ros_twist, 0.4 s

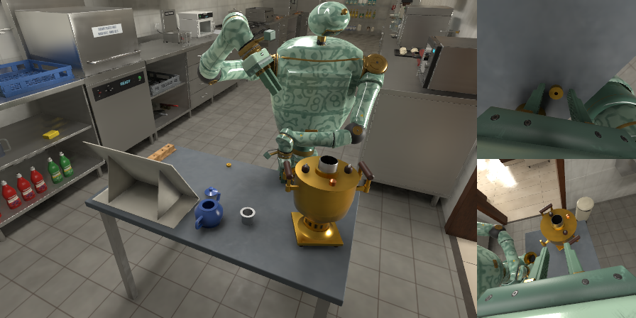R 541 -209 521, 22 60 -77, 94 -35 0, 30. L 282 -130 13, 0 0 -100, -100 -5 0, 44. Base. Camera 1390 -265 788, -85 -6 -52, -7 100 0

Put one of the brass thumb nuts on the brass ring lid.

right_twist: {linear: {x: 0.000, y: 0.000, z: 0.000}, angular: {x: 0.00, y: 0.00, z: 0.00}}
right_gripper: {position: 0.030}
left_twist: {linear: {x: 0.000, y: -0.001, z: 0.001}, angular: {x: 0.00, y: 0.00, z: 0.00}}
left_gripper: {position: 0.000}
cmd_vel: {linear: {x: 0.000, y: 0.000}, angular: {z: 0.000}}
